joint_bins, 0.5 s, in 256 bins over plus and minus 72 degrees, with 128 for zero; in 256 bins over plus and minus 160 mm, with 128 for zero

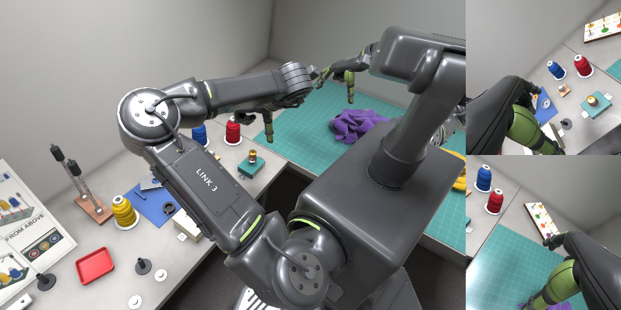R joints -24 72 63 134 86 -96 29, 314 -390 253, -1 4 -100, 100 -1 -1, 96, tips 15 -12 123, 23 106 124, 6 106 125, -10 40 66, -21 39 60. L joints 117 10 -86 117 -98 96 -74, 357 -48 276, 0 0 -100, -100 0 0, 71, tips 15 12 123, 15 -104 124, 6 -44 75, -10 -40 67, -21 -39 60. Torso joints 362. Base. Camera -17 401 782, 49 -49 -73, -69 -72 2

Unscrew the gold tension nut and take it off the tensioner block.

155 131 92 129 120 132 139 255 128 128 128 128 128 128 128 128 128 128 128 128 128 128 128 128 128 128 128 128 128 128 189 128 128 128 128 128 128 128 128 128 128 128 128 128 128 128 127 128 128 128
